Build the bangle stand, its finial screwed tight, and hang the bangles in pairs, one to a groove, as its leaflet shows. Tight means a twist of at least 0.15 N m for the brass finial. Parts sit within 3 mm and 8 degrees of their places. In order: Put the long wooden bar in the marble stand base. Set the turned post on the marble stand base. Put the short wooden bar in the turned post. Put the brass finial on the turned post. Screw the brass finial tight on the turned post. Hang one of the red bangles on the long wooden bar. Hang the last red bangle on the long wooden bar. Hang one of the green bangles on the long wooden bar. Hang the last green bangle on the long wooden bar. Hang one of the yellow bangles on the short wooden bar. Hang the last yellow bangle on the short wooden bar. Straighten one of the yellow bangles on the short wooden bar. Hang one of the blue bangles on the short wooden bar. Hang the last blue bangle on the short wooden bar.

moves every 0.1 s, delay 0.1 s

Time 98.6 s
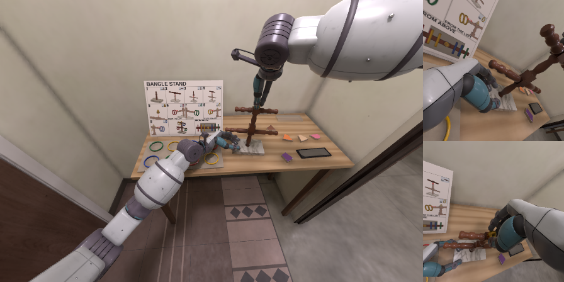C545 R544569381499600500557501582015t521540652i534577654m509575653e626505295 L528624377594534494498488401030t522467653i534417655m509417654e406639269

R498501501499547498500m500499499e453481527
R499501502499547498500t503508498i499494498m500499500e449467520
R499500502499546498500e448465516
R499500501499546499500t503507498e452474514
R500500502499545499500e457482512
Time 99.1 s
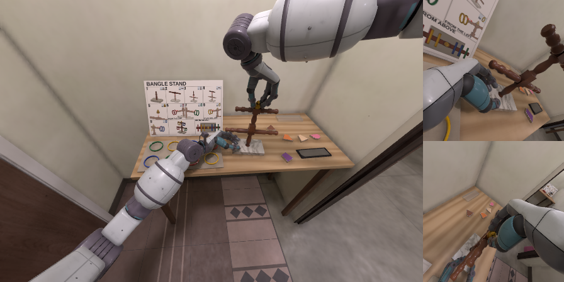C545 R544569381499600501600501509016t521540653i534577654m509576653e602491307 L528624377594534494498488401030t522467653i534417655m509416654e406639269

R501500502499540499500m500499500e466491511 Lm499498501
R500500502499532499500t502505499i499496499
R500500501499518500500t500501500i500499500m500500499
R500501501499506500500t500499500i500501500m500500499
Rt500499500i500501500m500501500
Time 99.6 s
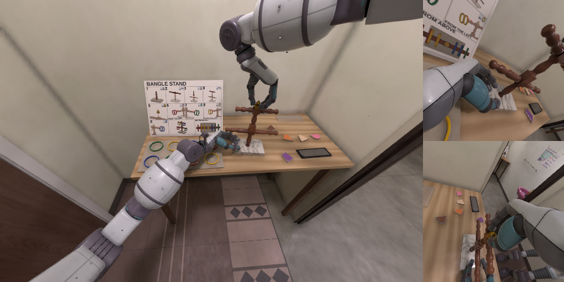C545 R544569381500600501586500448016t521540653i534577654m509576654e588488311 L528624377594534494498488401030t522467653i534417655m509417654e406639269

Rt500499500i500502500
Rt500499500i500502500m500502500
Rt500496500i500504500m500504500
Rm500504500
hold
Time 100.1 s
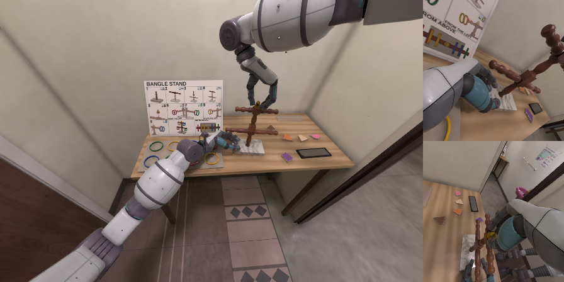C545 R544569381500600500585500448021t521537653i534580654m509578653e588488312 L528624377594534494498488401030t522467653i534417655m509417654e406639269

hold
Rm500501500
Rt501499500m500501501
Rm500502501
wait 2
R501501500500485500500e504493495
R501501500500469500500
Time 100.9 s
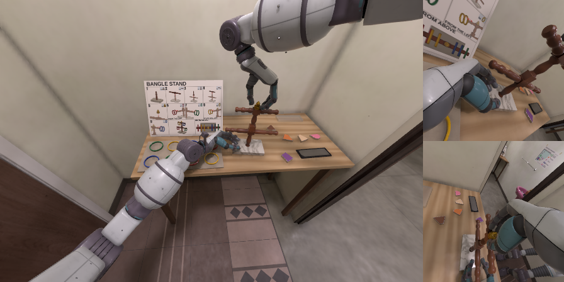C545 R544569381500600500587500450028t522534653i534582655m509583654e587488312 L528624377594534494498488401030t522467653i534417655m509417654e406639269

R500500500500458500500e519487485
R500500500500451500500
R500500500500449500500e535490477
R501501500500448501500e547506477
R501501499500448501500e556520476
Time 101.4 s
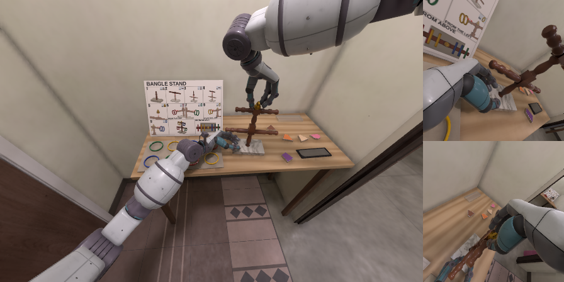C545 R544569381501600499595499532028t522534653i534582655m509583654e599482304 L528624377594534494498488401030t522467653i534417655m509417655e406639269

R502502500501449501500e559531475
R501500501501449502500
R501501500500449502500e550522467 Lm499498501
R501500500501451502500
R501500500501453502500e536521472
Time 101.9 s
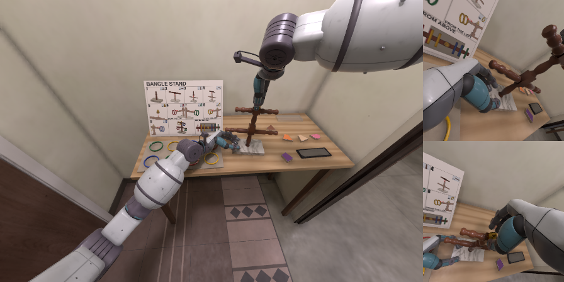C545 R544569381501600499528501596028t522534653i534582655m509583654e626494290 L527624377594534494498488401030t522467653i534417655m509417654e406639269

R502501501500458502500
R502501502500463502500
R501501502500465502500e515518490
R501500501500466502500
R501501502500466502500
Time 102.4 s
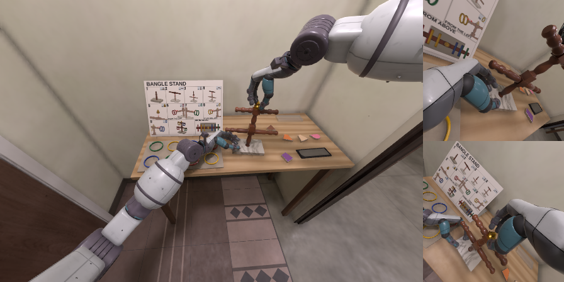C545 R544569381502600500456501590028t522534653i534582655m509583654e639504280 L527624377594534494498488401030t522467653i534417655m509417655e406639269

R501501502500466502500t500499500e505531505
R501501502499466501500t500502500i499496500m500497500
R501502502499465501500t500503500i499495500m500495500
R500501502499474501500t500503501
R500501501499488501500t500503501i500497500m500496500
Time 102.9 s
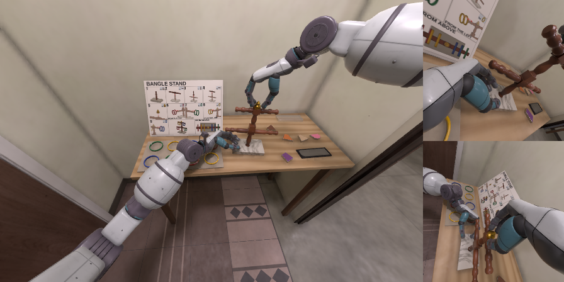C545 R544569381501600501411500546023t522536653i533579655m509579654e640517283 L527624377594534494498488401030t522467653i534417655m509417654e406639269

R500500500499504500500t500503500i501500500
R500501500499518500500t500503499i500498499m500499499
R500500501500527500500t500507498i499495499m500497499e506483488
R500500500500532500500t501509497i499494498m500497498
R499500500501534500500t502511497i499493498m499496498
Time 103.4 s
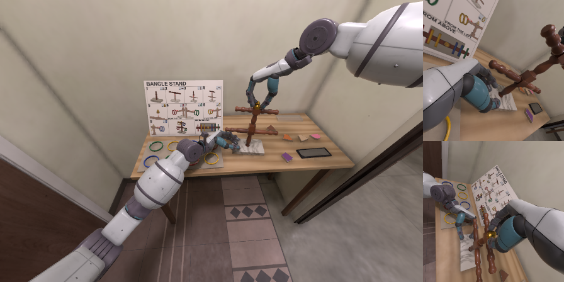C545 R544569381501600500425501566018t521538653i534577655m509576654e640515282 L527624377594534494498488401030t522467653i534417655m509417654e406639269

R499501501501534500500
R500501501501535500500t503511497i499492498m500496499e497492501 Lm500498501
R500501501500537500500t504511497i498491498
R499500501500538499500
R499500501501538499500 Lm499498501
